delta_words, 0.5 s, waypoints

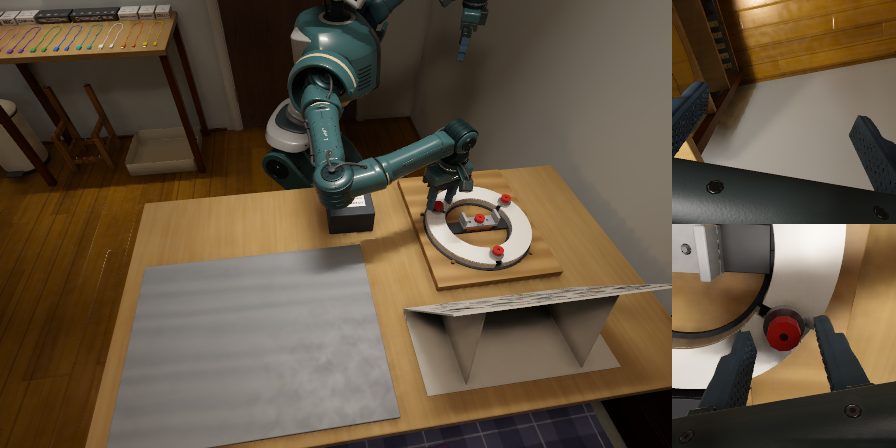R 283 714 695, 0 100 0, -91 0 -41, 46. L 395 526 1170, 0 100 0, 27 0 96, 110. Base. Camera 792, 1 76 65, 100 -1 0

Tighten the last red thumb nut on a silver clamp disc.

R left 43 up 95 away 28 tipaway 0 B500500500
